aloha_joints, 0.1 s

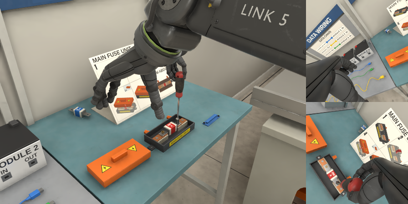R joints 111 32 -125 101 89 -57 69, 513 -122 242, -37 2 -93, 93 -1 -37, 27, tips 13 22 104, 18 61 105, 3 60 105, -11 56 102, -23 58 92. L joints 38 111 -23 128 94 -60 33, 399 376 425, 0 0 -100, -100 0 0, 81, tips 13 10 103, 18 -89 104, 3 -90 105, -11 -90 102, -24 -88 86. Torso joints 883. Base. Camera 201 678 648, 40 -76 -51, -89 -46 -1
[0.664, 1.936, -0.399, 2.238, 1.649, -1.055, 0.569, 1.00, 0.013, 0.010, 0.103, 0.018, -0.089, 0.104, 0.003, -0.090, 0.105, -0.011, -0.090, 0.102, -0.024, -0.088, 0.086, 1.934, 0.563, -2.188, 1.768, 1.548, -0.993, 1.201, 0.33, 0.013, 0.022, 0.104, 0.018, 0.061, 0.105, 0.003, 0.060, 0.105, -0.011, 0.056, 0.102, -0.023, 0.058, 0.092, 0.883, 0.000, 0.000, 0.000]

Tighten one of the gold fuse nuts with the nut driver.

[0.664, 1.936, -0.400, 2.238, 1.648, -1.054, 0.569, 1.00, 0.013, 0.010, 0.103, 0.018, -0.089, 0.104, 0.003, -0.090, 0.105, -0.011, -0.090, 0.102, -0.024, -0.088, 0.086, 1.927, 0.524, -2.173, 1.764, 1.536, -1.162, 1.814, 0.15, 0.014, 0.035, 0.100, 0.018, 0.051, 0.103, 0.003, 0.056, 0.104, -0.011, 0.056, 0.102, -0.023, 0.059, 0.092, 0.883, 0.000, 0.000, 0.000]
